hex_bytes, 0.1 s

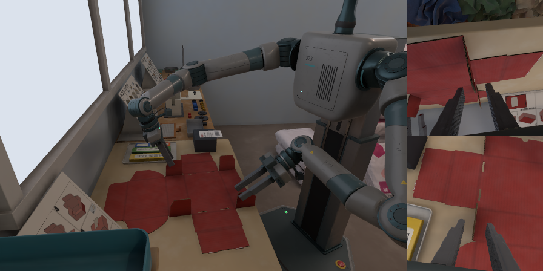R -131 564 892, 38 92 7, 19 0 -98, 40. L 138 565 693, -79 60 -14, 18 0 -98, 40. Base. Camera 644, 1 45 89, 100 -1 0

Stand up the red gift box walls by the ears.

7E380F85D80982F803AFF8937EE7DD7EE7157F5AFF800800800
